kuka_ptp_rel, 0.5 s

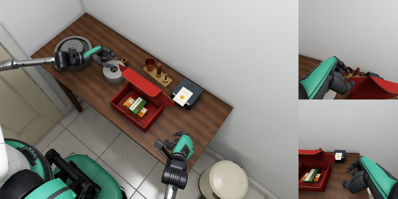R joints 71 99 -67 120 93 -37 48, 473 -330 1045, 16 55 -82, 97 -26 1, 14, tips 15 26 125, 15 67 126, 6 43 75, -10 40 66, -21 39 60. L joints 59 56 -64 107 34 -25 107, 603 95 1023, 31 -83 -47, -95 -30 -9, 14, tips 15 -26 124, 15 -67 125, 7 -44 74, -10 -40 66, -21 -39 60. Torso joints 275. Base. Camera 227 -416 1882, 34 27 -90, 62 -78 0

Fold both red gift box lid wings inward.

R: GRIP(13.8)
L: PTP_REL {A1 1.20, A2 0.43, A3 -2.62, A4 -2.59, A5 7.75, A6 4.03, A7 -2.39}
L: GRIP(14.0)
